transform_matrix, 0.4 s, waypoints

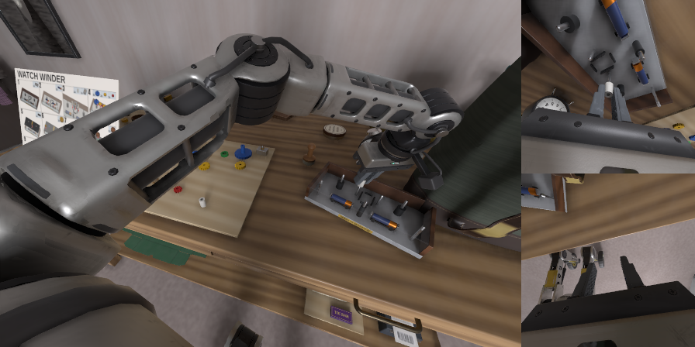R 329 -291 946, 0 0 -100, 16 -99 0, 44. L 543 -37 852, 25 17 -95, -56 83 0, 13. Base. Head 27 41. Camera 115 38 1172, 67 34 -66, 45 -89 0
right matrix: 0.987 0.160 -0.003 0.329 0.160 -0.987 0.000 -0.291 -0.003 -0.001 -1.000 0.946; gripper: 0.044
left matrix: -0.788 -0.560 0.254 0.543 -0.534 0.828 0.170 -0.037 -0.306 -0.002 -0.952 0.852; gripper: 0.013
base: 0.000 0.000 0.000
head: 0.471 0.715

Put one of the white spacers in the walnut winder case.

left matrix: -0.788 -0.561 0.254 0.543 -0.535 0.828 0.170 -0.037 -0.306 -0.002 -0.952 0.845; gripper: 0.010
head: 0.469 0.715
